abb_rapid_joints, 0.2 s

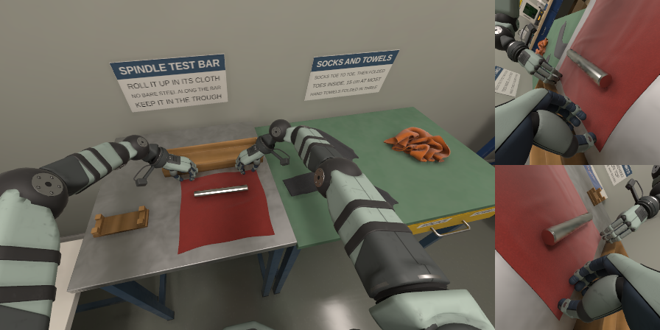R joints 88 7 12 23 -51 -54 -59, 634 -110 873, 14 2 -99, -5 100 1, 23, tips 13 21 105, 18 57 105, 3 57 105, -10 57 102. L joints 103 14 24 54 -18 -47 -88, 626 113 887, 15 -2 -99, 1 100 -2, 21, tips 13 -23 104, 18 -56 105, 3 -57 105, -10 -57 102. Torso joints 730. Base. Camera 133 -14 1462, 66 -12 -74, -18 -98 0
T_ROB_R: MoveAbsJ [87.9,7.5,11.8,22.6,-50.6,-54.3,-58.7], vmax, fine, tool0;
T_ROB_R: g_MoveTo 22.9;
T_ROB_R: Set_thumb [12.6,21.4,104.6];
T_ROB_R: Set_index [17.6,57.0,105.0];
T_ROB_R: Set_middle [3.4,56.9,104.8];
T_ROB_R: Set_ring [-10.4,57.5,102.3];
T_ROB_L: MoveAbsJ [102.6,14.0,24.4,53.7,-18.0,-46.9,-88.4], vmax, fine, tool0;
T_ROB_L: g_MoveTo 20.7;
T_ROB_L: Set_thumb [13.1,-23.0,104.0];
T_ROB_L: Set_index [17.8,-55.6,104.6];
T_ROB_L: Set_middle [3.1,-56.8,105.1];
T_ROB_L: Set_ring [-10.4,-57.3,102.4];
Set_torso [729.8];
Set_base [0.0,0.0,0.0];

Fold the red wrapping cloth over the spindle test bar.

T_ROB_R: MoveAbsJ [87.0,7.5,13.0,22.0,-49.3,-55.1,-59.9], vmax, fine, tool0;
T_ROB_R: g_MoveTo 23.2;
T_ROB_R: Set_thumb [12.8,22.1,103.9];
T_ROB_R: Set_index [17.6,57.4,105.0];
T_ROB_R: Set_middle [3.4,56.3,104.9];
T_ROB_R: Set_ring [-10.4,57.4,102.3];
T_ROB_L: MoveAbsJ [101.5,13.7,24.7,52.3,-18.1,-47.3,-88.4], vmax, fine, tool0;
T_ROB_L: g_MoveTo 23.2;
T_ROB_L: Set_thumb [12.8,-21.2,104.4];
T_ROB_L: Set_index [17.8,-57.0,104.6];
T_ROB_L: Set_middle [2.8,-57.5,105.3];
T_ROB_L: Set_ring [-10.5,-57.7,101.6];
Set_base [0.1,0.1,0.0];
